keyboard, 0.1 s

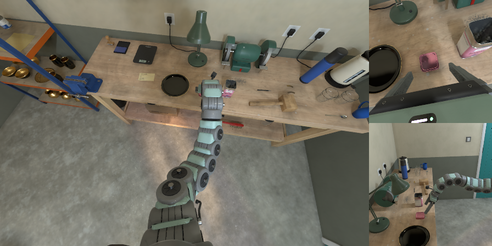R 146 718 510, 8 87 49, 99 0 -16, 110. Camera 1685, 0 93 36, 100 0 0

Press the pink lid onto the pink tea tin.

> a1 w1
